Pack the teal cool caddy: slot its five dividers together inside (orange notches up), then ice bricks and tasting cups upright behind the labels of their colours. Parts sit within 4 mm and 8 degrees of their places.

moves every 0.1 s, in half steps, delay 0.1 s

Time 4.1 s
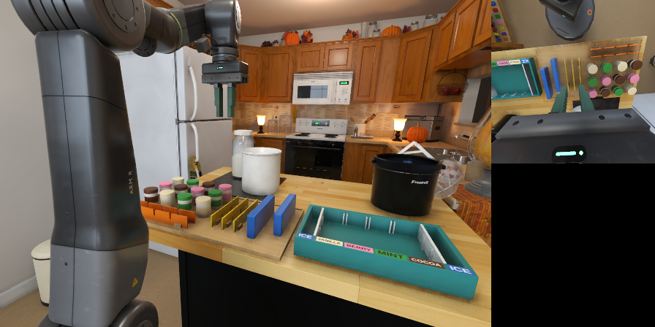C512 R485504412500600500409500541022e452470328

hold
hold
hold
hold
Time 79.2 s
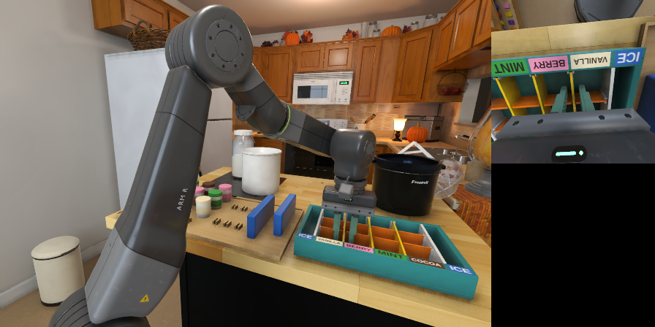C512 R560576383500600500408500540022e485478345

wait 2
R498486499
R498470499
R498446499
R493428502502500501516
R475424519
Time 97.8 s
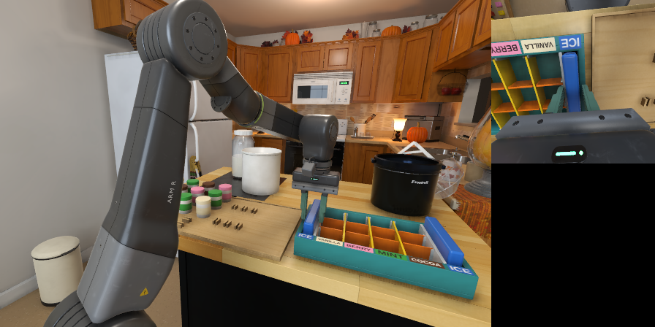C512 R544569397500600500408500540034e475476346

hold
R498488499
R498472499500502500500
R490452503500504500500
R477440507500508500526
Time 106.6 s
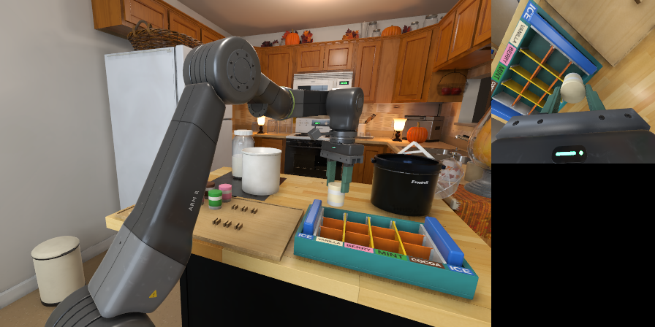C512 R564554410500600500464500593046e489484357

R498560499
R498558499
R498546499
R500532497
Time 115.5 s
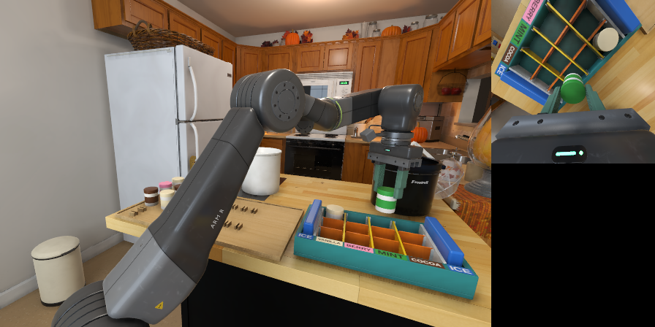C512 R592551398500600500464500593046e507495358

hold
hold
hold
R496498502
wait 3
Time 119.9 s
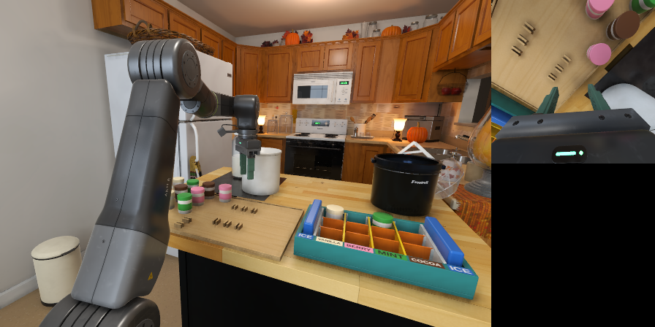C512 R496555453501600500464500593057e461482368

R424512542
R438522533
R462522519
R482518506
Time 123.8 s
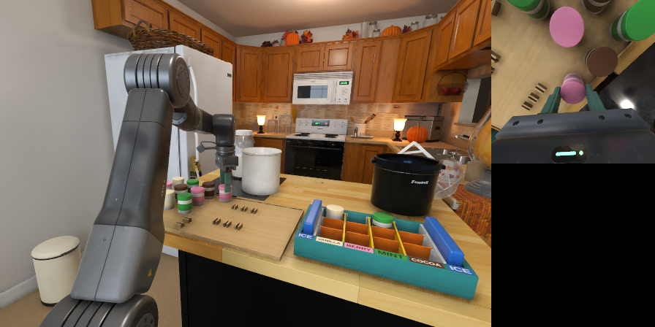C512 R481570460500600500464500593046e456485375

R500444497
R502422497
R510408490
R525410481
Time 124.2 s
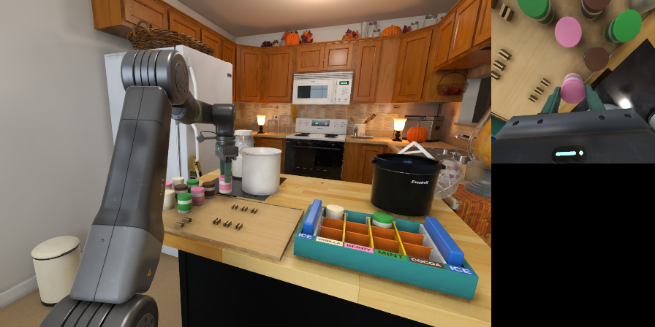C512 R482559460500600500464500593046e456484372

R556436465
R582466450
R594488445
R594494445
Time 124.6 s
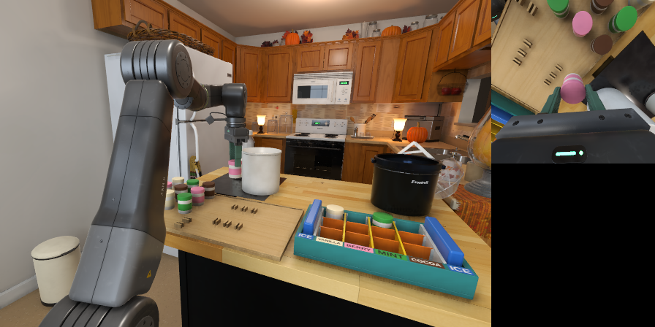C512 R493545453500600500464500593046e460481367

R594498442
R594498442
R596498443
R596498443
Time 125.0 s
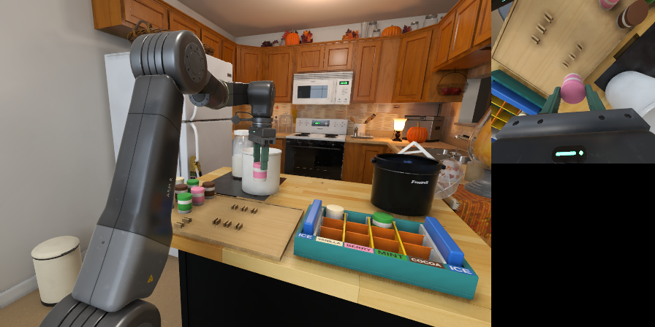C512 R517545439500600500464500593046e469480361

R594498442
R593498443
R593498443
R594498442
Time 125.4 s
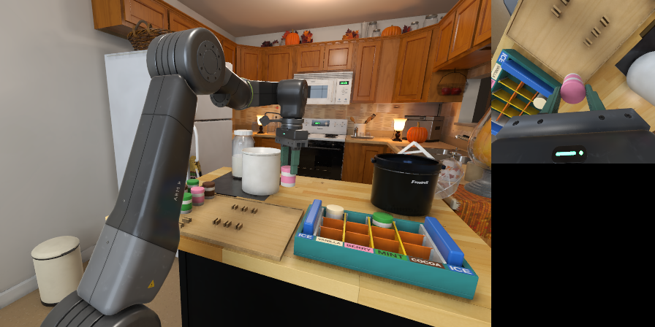C512 R538545427500600500464500593046e477481358

R594498442
R593498443
R593500443
R592504445
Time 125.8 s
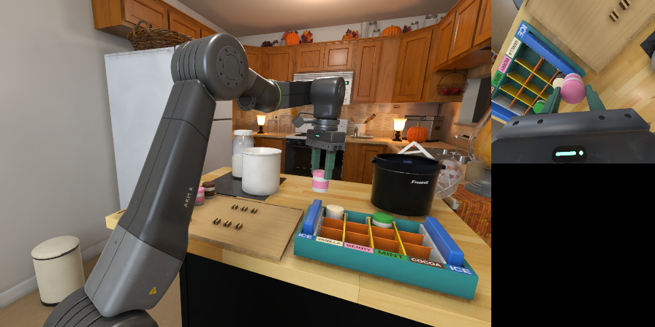C512 R560545415500600500464500593046e488484358

R582514450
R568522459
R541522474
R517520488
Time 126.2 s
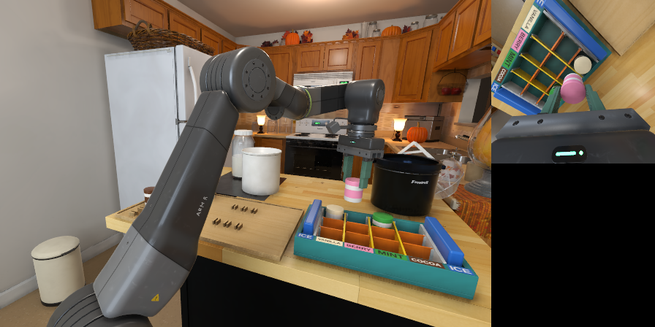C512 R575548405500600500464500593046e496488358

R502512497
R498502499
hold
hold
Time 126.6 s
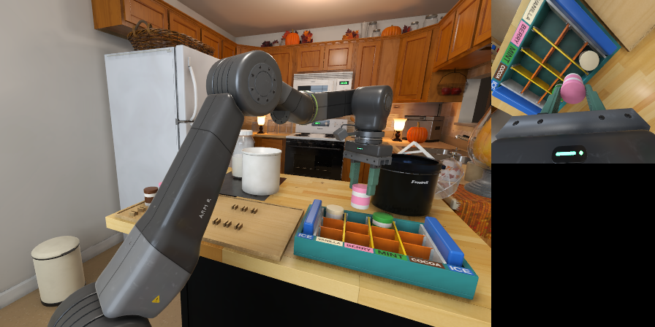C512 R578551404500600500464500593046e497489358

hold
hold
R497498500
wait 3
R498510499
R498524499
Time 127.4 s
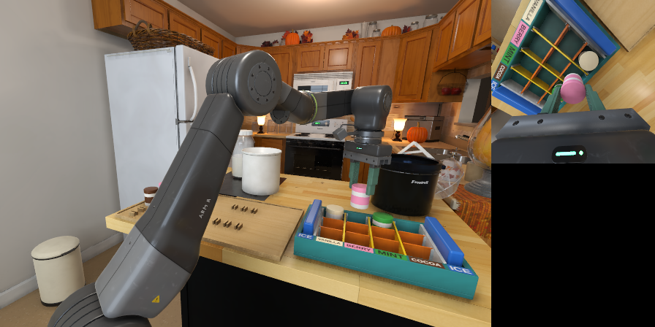C512 R578551404500600500464500593046e497489358

R498544499
R498560499
R498560499
R498548499
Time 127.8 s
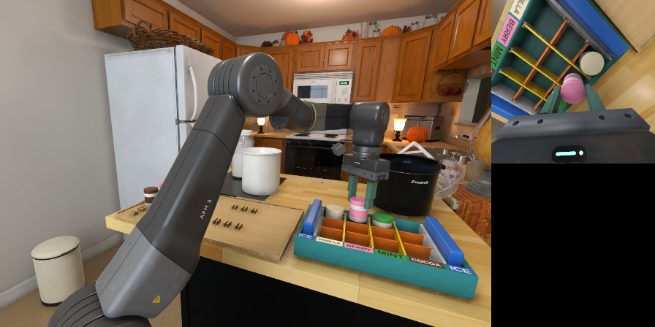C512 R578564404500600500464500593046e498489359

R498534499
R498522499501500498511
hold
hold
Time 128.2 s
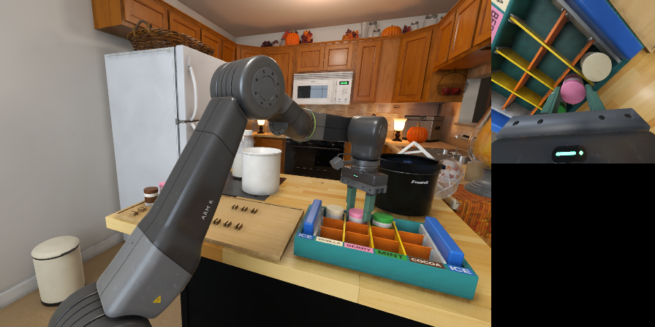C512 R578569404501600500464500593050e499490359

R498500499
hold
hold
hold
R498486499
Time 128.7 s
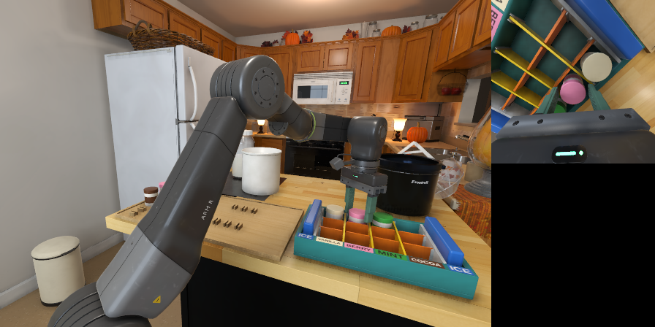C512 R578570404501600500464500593057e499490359

R496472499
R490450500
R479438504
R446446511
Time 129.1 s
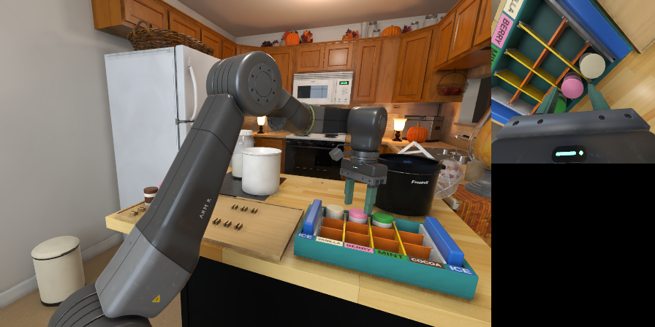C512 R576560405501600500464500593057e496488358

R414464519
R396482522
R395492524
R395496524
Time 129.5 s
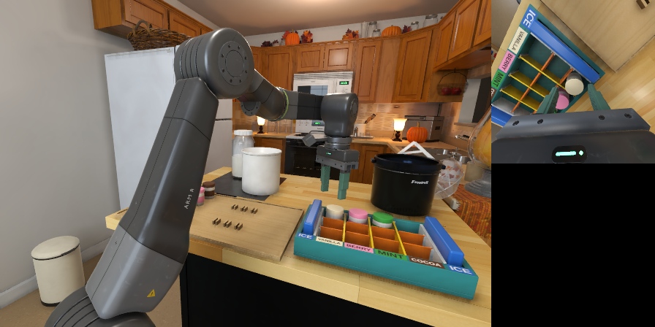C512 R557555409501600500464500593057e486482355

R395498524
R394500521
R396498522
R396498522
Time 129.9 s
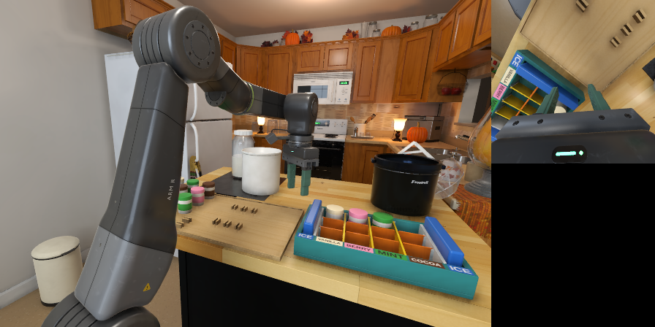C512 R531555415501600500464500593057e470475349

R394498521
R396498522
R396498522
R396498522
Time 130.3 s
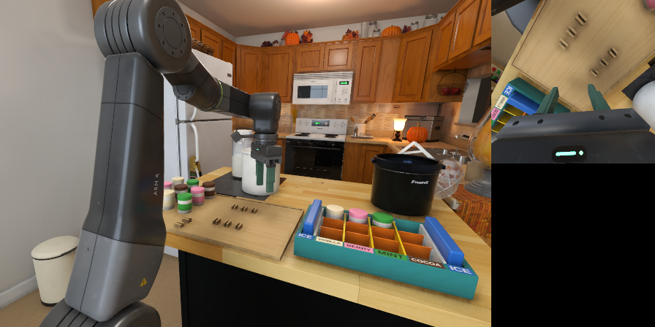C512 R508555421501600500464500593057e460473344

R396498522
R396498522
R396498522
R396498522
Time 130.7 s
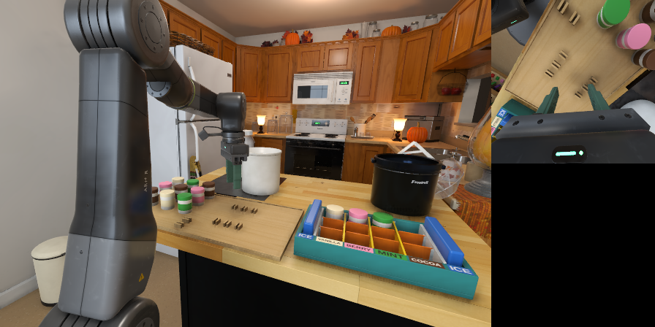C512 R485555426501600500464500593057e454472342

R396500522
R396502522
R399506522
R413512520
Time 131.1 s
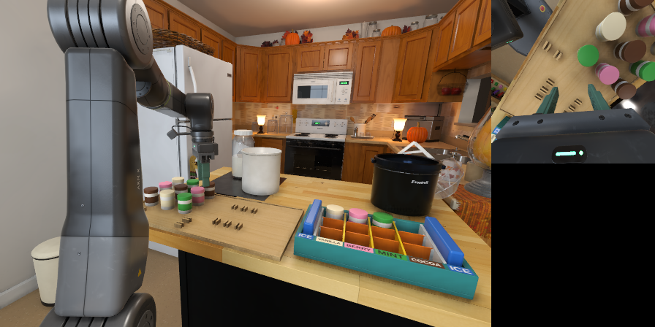C512 R464555431501600500464500593057e450472342

R429520516
R456524511
R480522502
R496512499
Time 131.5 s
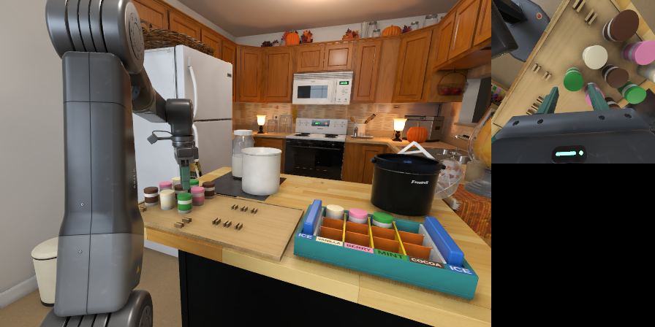C512 R450561435501600500464500593057e446473346

hold
hold
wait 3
R504500498
hold
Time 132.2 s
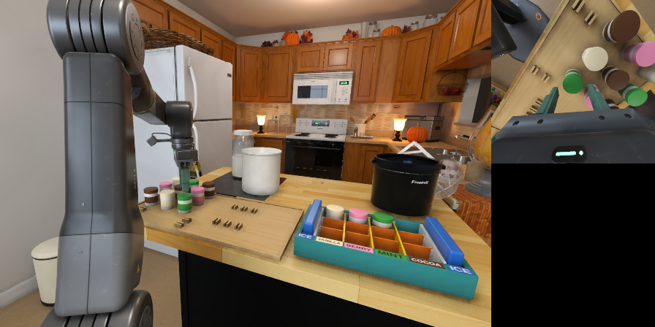C512 R451561435501600501464500593057e446473346

hold
hold
R500506497
R500516497
R498530499
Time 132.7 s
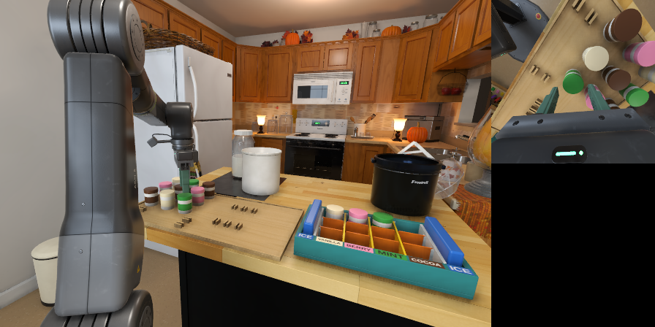C512 R451562435501600501464500593057e446473347

R500538500
R501532498
R502520497
R501508498
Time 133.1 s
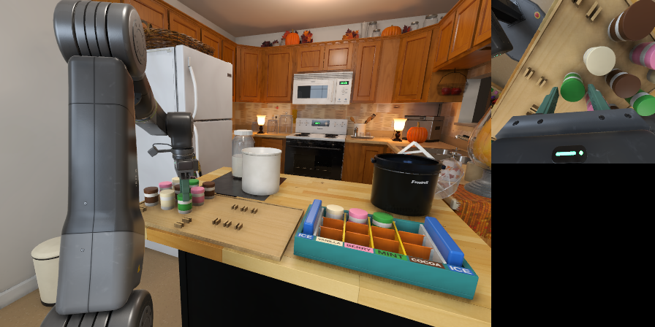C512 R450570435501600501464500593057e446474350

R500502497
hold
R501498498500500500486
hold
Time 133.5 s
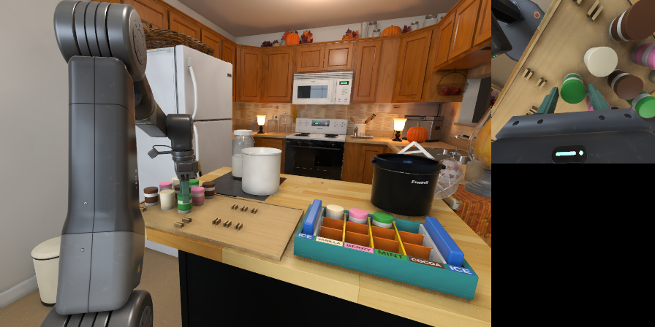C512 R450570435501600501464500593057e446474350

hold
hold
hold
hold
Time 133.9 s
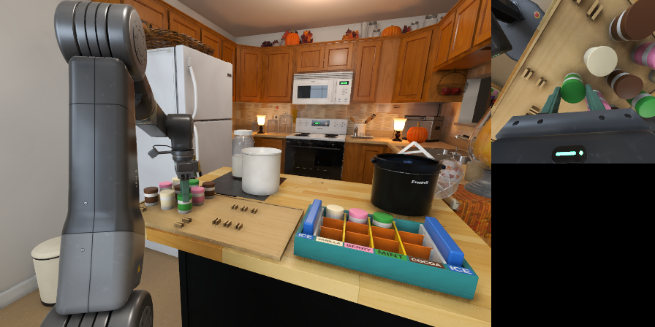C512 R450570435501600501464500593046e446474350

hold
R500500497500500500497
hold
R501500498499500502497
R501500498499500502497
hold
R501494498501500498497
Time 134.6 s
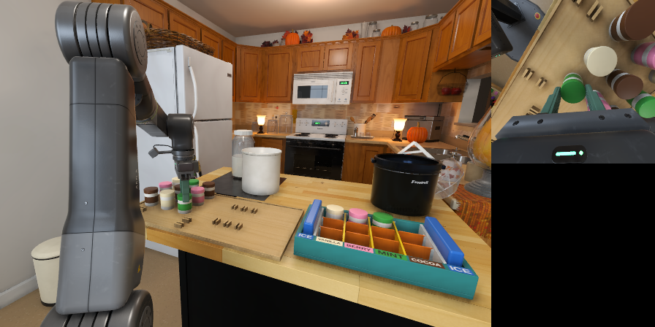C512 R450570435500600500464500593046e446474350

R501482498500500500497
R500460497
R501438498
R505418497
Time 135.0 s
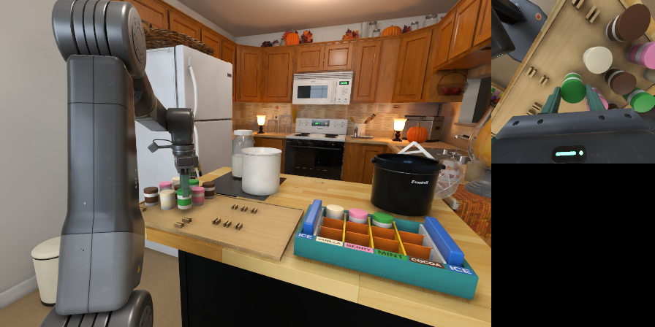C512 R450564435500600500464500593046e446474348

R515406491
R539420482
R573452471
R596476466
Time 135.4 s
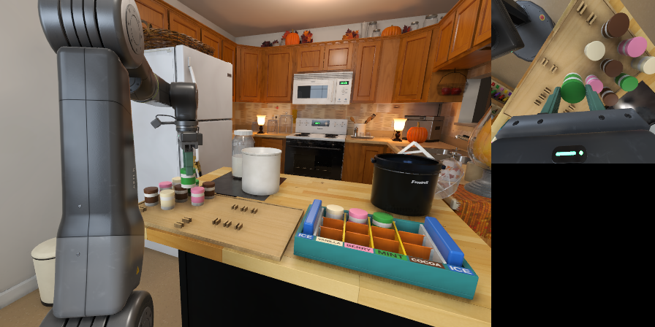C512 R457547432500600500464500593046e448472342

R601490462
R602496461
R602498461
R602500461
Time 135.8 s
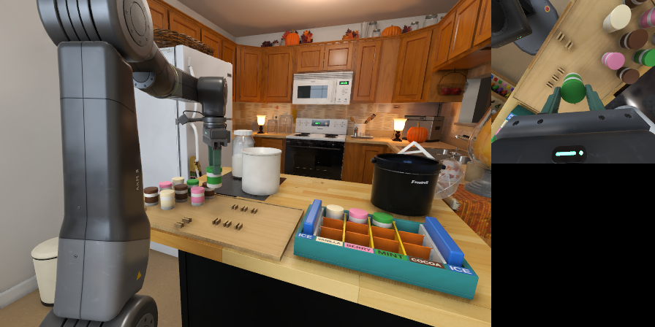C512 R482545423499600500464500593046e453471336

R602500461
R602500461
R601500462
R601498462
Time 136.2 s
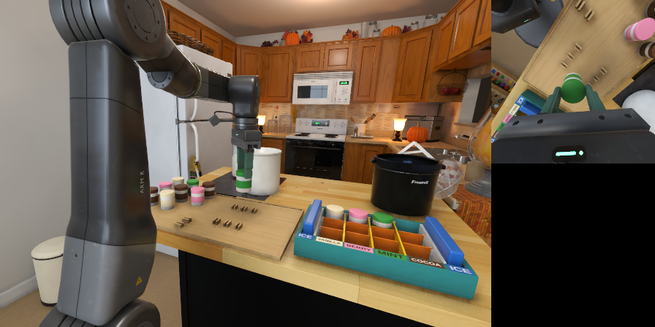C512 R502545415500600500464500593046e456471336

R601498462501500498500
R602500461
R602500461
R601500462
